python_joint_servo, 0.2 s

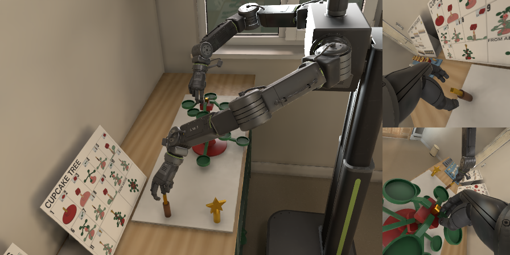R joints 84 28 -100 84 111 -44 -44, 531 -3 252, 4 3 -100, 4 100 3, 8, tips 13 28 104, 20 49 105, 5 49 105, -8 36 47, -18 35 43. L joints 81 46 -120 72 52 -59 110, 587 418 135, 0 0 -100, -51 -86 0, 52, tips 13 -7 104, 19 -73 106, 5 -71 106, -8 -33 56, -18 -33 50. Torso joints 910. Base. Camera 249 1221 991, 22 -79 -57, -97 -21 -8
right.servo_j([1.472, 0.487, -1.750, 1.472, 1.937, -0.769, -0.770])
right.gripper.move(0.008)
right.move_thumb(0.013, 0.028, 0.104)
right.move_index(0.020, 0.049, 0.105)
right.move_middle(0.005, 0.049, 0.105)
right.move_ring(-0.008, 0.036, 0.047)
right.move_little(-0.018, 0.035, 0.043)
left.servo_j([1.422, 0.804, -2.091, 1.248, 0.900, -1.033, 1.922])
left.gripper.move(0.052)
left.move_thumb(0.013, -0.007, 0.104)
left.move_index(0.019, -0.073, 0.106)
left.move_middle(0.005, -0.071, 0.106)
left.move_ring(-0.008, -0.033, 0.056)
left.move_little(-0.018, -0.033, 0.050)
torso.move(0.910)
base.move(0.000, 0.000, 0.000)

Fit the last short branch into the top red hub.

right.servo_j([1.470, 0.485, -1.749, 1.469, 1.937, -0.770, -0.773])
right.gripper.move(0.011)
right.move_thumb(0.013, 0.026, 0.104)
right.move_index(0.020, 0.051, 0.105)
right.move_middle(0.006, 0.051, 0.105)
right.move_ring(-0.008, 0.035, 0.047)
right.move_little(-0.018, 0.034, 0.044)
left.servo_j([1.359, 0.771, -2.084, 1.180, 0.885, -0.983, 1.941])
left.gripper.move(0.045)
left.move_thumb(0.013, -0.012, 0.104)
left.move_index(0.019, -0.070, 0.106)
left.move_middle(0.005, -0.066, 0.106)
